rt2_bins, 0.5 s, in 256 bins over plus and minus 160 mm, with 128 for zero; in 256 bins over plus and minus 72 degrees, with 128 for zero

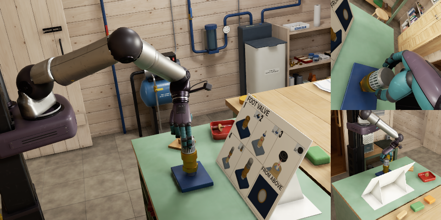R 488 -151 163, 0 0 -100, -49 -87 0, 56, tips 15 11 125, 23 82 126, 6 82 126, -10 40 65, -22 40 58. Camera -14 -1262 805, 33 86 -39, 91 -40 -12

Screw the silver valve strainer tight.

0 129 128 128 128 128 228 107 128 128 128 128 128 128 128 128 128 128 128 129 128 127 129
